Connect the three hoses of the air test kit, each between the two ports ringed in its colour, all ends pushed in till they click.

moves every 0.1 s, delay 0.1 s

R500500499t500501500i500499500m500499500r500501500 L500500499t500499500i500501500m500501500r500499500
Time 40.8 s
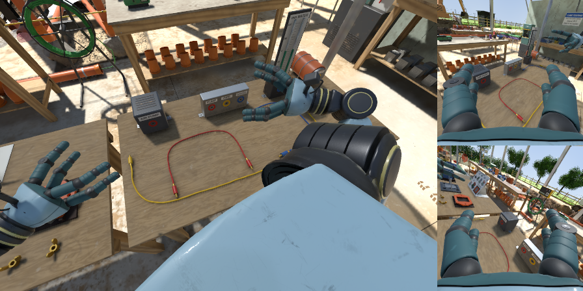C557 R520575338405507530525463590112t519434631i519566631m481566631r481434631e569608256 L428584294545507589589490456112t519566631i519434631m481434631r481566631e429615182 E456556

R494499501501498502500t500512500i500488500m500488500r500512500 L500499498499500495500t500488500i500512500m500512500r500488500
R485498504502494505500 L498498496497499488500
R470496507504488508500t500511500i500489500m500489500r500511500 L496497493495499477500t500489500i500511500m500511500r500489500
R455495509506483510500t500511499i500490499m500490499r500510499 L493496490493498466500t500489500i500511500m500511500r500489500
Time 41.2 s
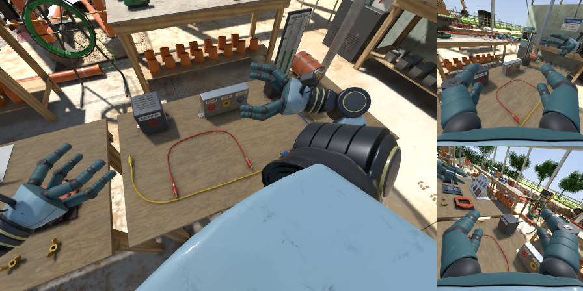C557 R517574339403503526523463590095t519445631i519556632m481556632r481444632e569609258 L428583293545505589588481457095t519555631i519444631m481444631r481556631e429615181 E456556

R441491507509479510500t500511500i500490500m500490500r500510500 L490495487491498456500t500489500i500511500m500511500r500489500
R430487502512476509500t500511500i500489500m500489500r500511500 L487495485490499450500t500489500i500511500m500511500r500489500
R424484494515475506500t500512500i500489500m500489500r500511500 L484495482490500446500t500489500i500511500m500511500r500489500
R423482487518475503500t500512500i500489500m500489500r500511500 L483495480490501445500t500489500i500511500m500511500r500489500e523502490
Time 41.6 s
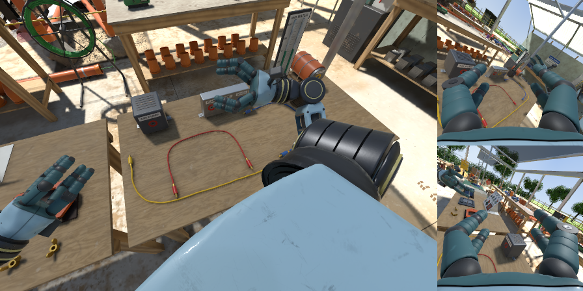C557 R496571341401490499504454589071t519458631i519544631m481544631r481456631e565614274 L424581288543492590565434463071t519543631i519456631m481456631r481544631e435616178 E456556

R426480479522477501500t500512500i500489500m500489500r500511500 L481495479491502445500t500489500i500511500m500511500r500489500e522501489
R430479473525479499500t500512500i500489500m500489500r500511500 L480495479492503445500t500488500i500511500m500511500r500489500e520500488
R435480468529481498500t500507500i500488500m500488500r500512500 L478496478493503445500t500489500i500512500m500512500r500488500e518499486
R440481465532483497500t500505500i500489500m500489500r500511500 L477496477494504445500t500494500i500511500m500511500r500489500
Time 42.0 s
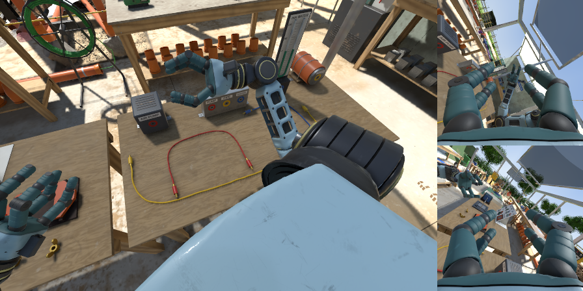C557 R470564333405493469481433571043t519473631i519532632m481532632r481468632e557614296 L417580281533476591507404472044t519529632i519468632m481468632r481532632e442616174 E456556

R447483463535485497500t500504500i500494500m500494500r500506500 L475497476495505445500t500496499i500506499m500506499r500494499
R452484461538486497500t500503499i500497499m500497499r500503499 L474497476496505445500t500497499i500503499m500503499r500497499
R458487460541487498500t500508498i500490497m500490497r500510497 L473498476498506445500t500493499i500508498m500508498r500492498
R463489461543488499500t500501500i500498500m500498500r500502500 L472498476499506446500t500499500i500501500m500501500r500499500
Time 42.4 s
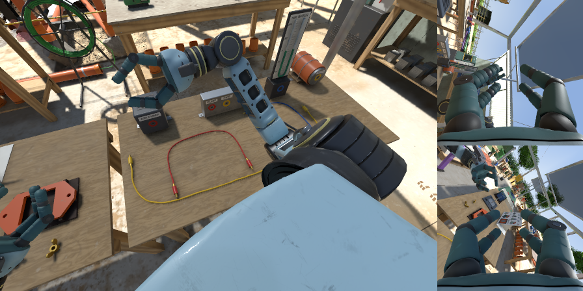C557 R451559320413514452468411532030t519477631i519524631m481524631r481476631e546607316 L407578273517464592444420479030t519523631i519476631m481476631r481524631e448615168 E456556

R468492462544488500500 L470499476501506446500t500496499i500508498m500508498r500492498
R472494463545488501500t500497501i500503501m500503501r500497501 L469499475502506446500t500503501i500498501m500498501r500502501
R476497464546488501500 L468499475503506446500
R479499466547488501500e462467518 L468499476505506447500t500503501
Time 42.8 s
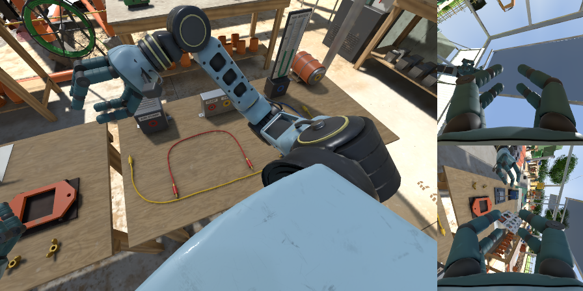C557 R439557307420540454467408478028t519478631i519522631m481522631r481478631e534595329 L396578265498458591405473485024t519520631i519480630m481480630r481520630e450612161 E456556

R482501468547487502500e463467514 L467500477507506447500
R485504469547486502500 L466501478508505447500
R488508472547485502500 L465503479509505447500
R491510474547484501500 L465503479510503447500
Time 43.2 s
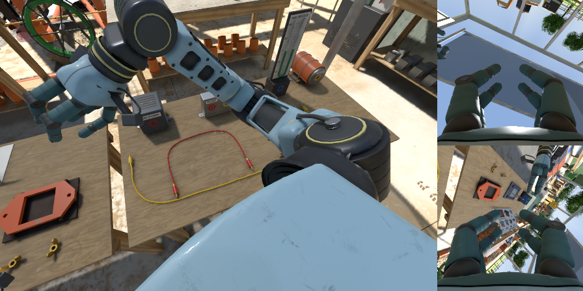C557 R433559296426560471477436427029t519478631i519523631m481523631r481477631e521583335 L383578257477460589408538493029t519522631i519478631m481478631r481523631e450607154 E456556

R493513476547483500500 L465504480511502447500
R496516478546482499500 L465505482512500448500
R498520481545480498500 L465508483513499448500
R499523484544479497500 L466510485513497448500
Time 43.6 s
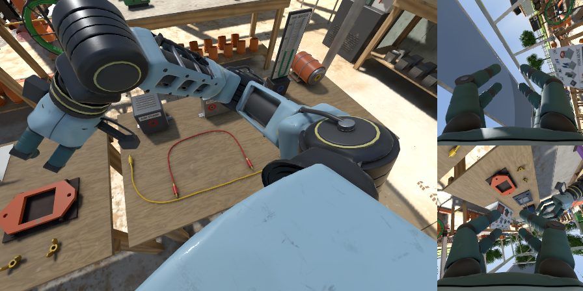C557 R430563289429570491493481402029t519478631i519523631m481523631r481477631e512572336 L372580251458468585443582502029t519522631i519477631m481477631r481523631e447602148 E456556

R501526487543477495500 L468512486513495448500
R503529488542475493500 L471515487512493447500
R505532490540474491500 L474518487511491447500
R506534491537472489500 L478522487510490447500
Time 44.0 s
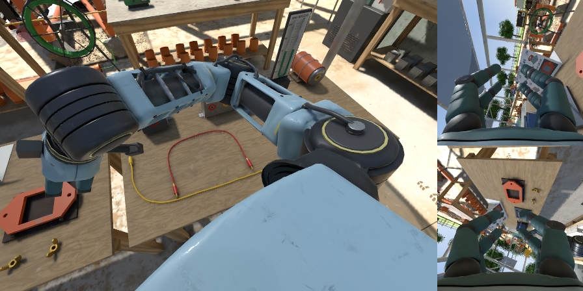C557 R430574284433573513525539411029t519478631i519523631m481523631r481477631e506565336 L358586245439492578511598518029t519522631i519477631m481477631r481523631e441596143 E456556

R508536492534470487500 L484526486507487448500
R509539492531469486500 L491529486504486448500e481487497
R511541490528467485500 L501531484501484448500e481488498
R512542489526466484500 L509534481498483449500e482488498
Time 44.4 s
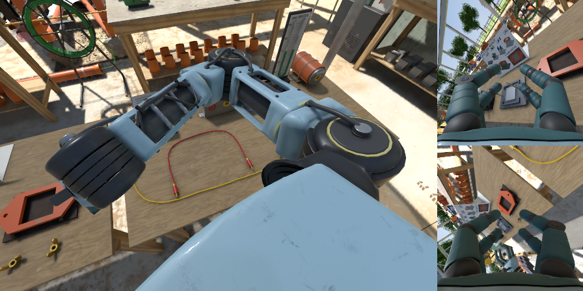C557 R432588282438576520559563449029t519478631i519523631m481523631r481477631e504560336 L352596240434528569563571532029t519522631i519477631m481477631r481523631e435591141 E456556

R514543487522464483500 L519537477493482451500e483489499
R515544486518463482500 L527538474489483454500e484489499
R517545484514463481500 L534538470486483457500e486488499
R519545483510462481500 L540537467483483460500e487488498
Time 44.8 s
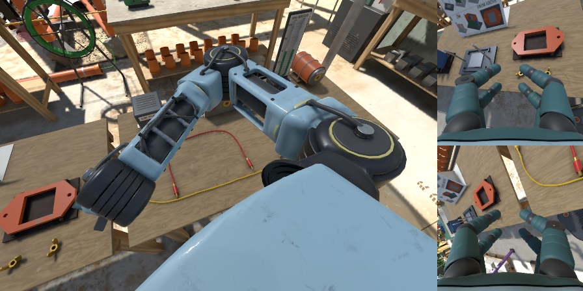C557 R437604277446583516584555498029t519478631i519523631m481523631r481477631e503559335 L358610231450569553585528545029t519523631i519477631m481477631r481523631e430587140 E456556

R521544480506461481500 L545536463480483462500e488487498
R524544478502461481500 L548535459477484465500e489488498
R524541478498463482500 L549531458476485468500e491488498
R524538478495467484500 L547526459477487472500e493489498
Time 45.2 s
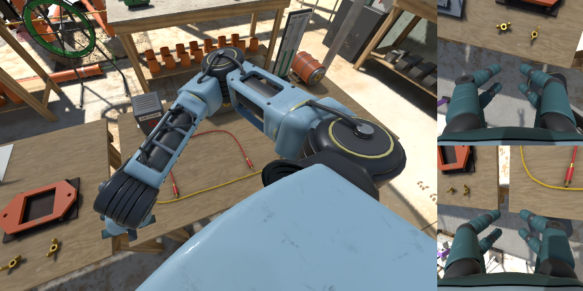C557 R443618270460592503586536537029t519478631i519523631m481523631r481477631e503560335 L372622219475592530582504557029t519522631i519477631m481477631r481523631e427583139 E456556

R521532481494472487500 L540519464480490477500
R518525484494478491500 L532514471483493482500
R513515489495486494500 L521509481488495488500
R507507495 L511504490
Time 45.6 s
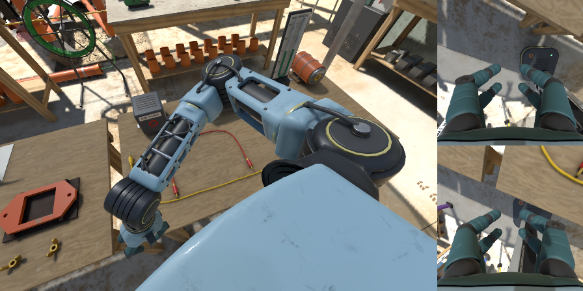C557 R451631262480597485571525566029t519478631i519523631m481523631r481477631e503564334 L388631205504600502572495569029t519522631i519477631m481477631r481523631e426580138 E456556

R503502498
hold
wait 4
R503499500 L503500500
hold
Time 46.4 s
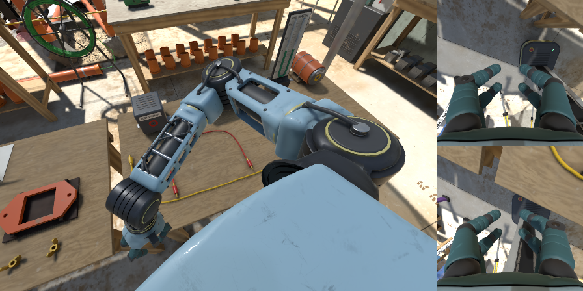C557 R452632261482597483569525568029t519478631i519523631m481523631r481477631e503565334 L390632203508600499571496570029t519522631i519477631m481477631r481523631e425580138 E456556

hold
hold
L501499500
B501497498
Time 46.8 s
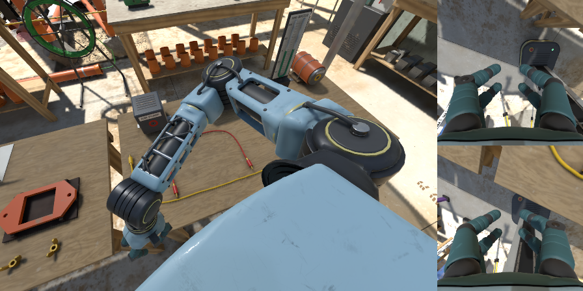C557 R452632261482597483569525568029t519478631i519523631m481523631r481477631e503565334 L390632203507600499571496570029t519522631i519477631m481477631r481523631e425580138 E456556

B502490493
B504479487
B505468480
B507458473
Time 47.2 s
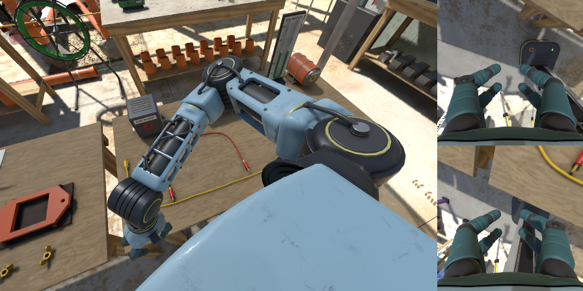C556 R453632263482597483569525568029t519478631i519523631m481523631r481477631e503565335 L391632204508600499571495570029t519522631i519477631m481477631r481523631e426580138 E456556

B508449468
B510442464
B510437460
B510434457
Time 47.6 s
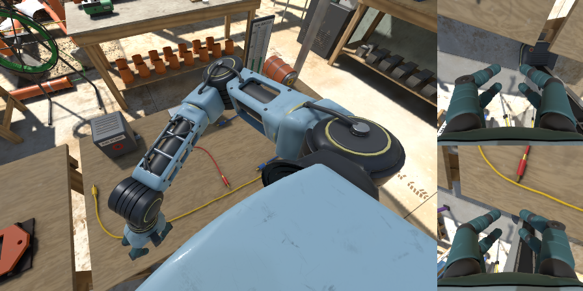C557 R453632262482597483569525568029t519478631i519523631m481523631r481477631e504565335 L391632204507600499571496570029t519522631i519477631m481477631r481523631e425580139 E456556

B510432457
B511432457
B510434458
B510438460
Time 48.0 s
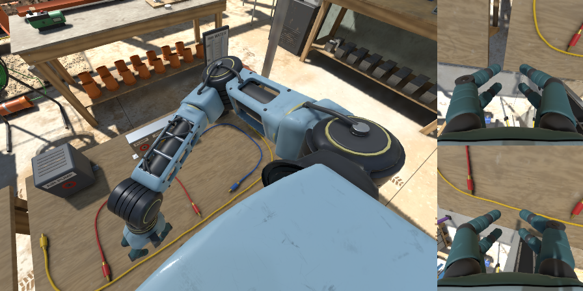C557 R453632261482597482569525568029t519478631i519523631m481523631r481477631e500565331 L390632203507600499571496570029t519522631i519477631m481477631r481523631e425580134 E456556

B509443463
B508449468
B507458473
B506468479
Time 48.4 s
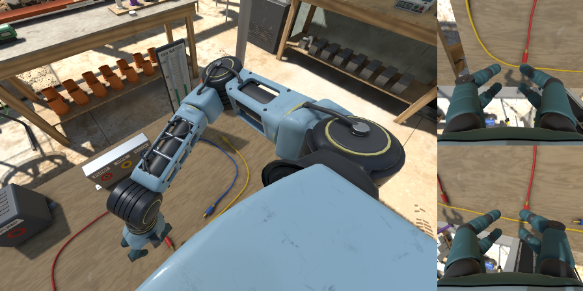C557 R452632261482597482569525568029t519478631i519523631m481523631r481477631e503565333 L390631203507600498571496570029t519522631i519477631m481477631r481523631e425580137 E456556

B504478485
B502488493
hold
hold
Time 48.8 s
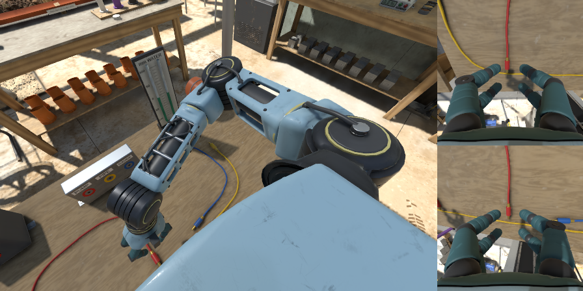C557 R452632261482597482569525568029t519478631i519523631m481523631r481477631e502565333 L390631203507600498571496570029t519522631i519477631m481477631r481523631e425580137 E456556

hold
hold
hold
hold
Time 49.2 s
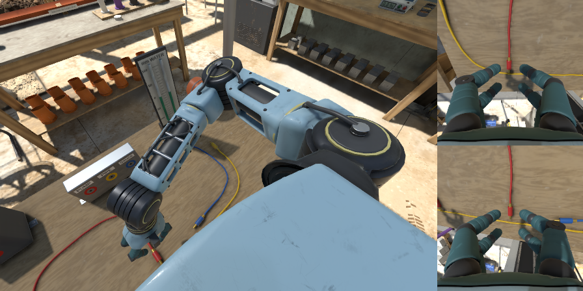C557 R453632262482597483569525568029t519478631i519523631m481523631r481477631e504565334 L390632203508600499571495570029t519522631i519477631m481477631r481523631e426580139 E456556

hold
hold
hold
E510500
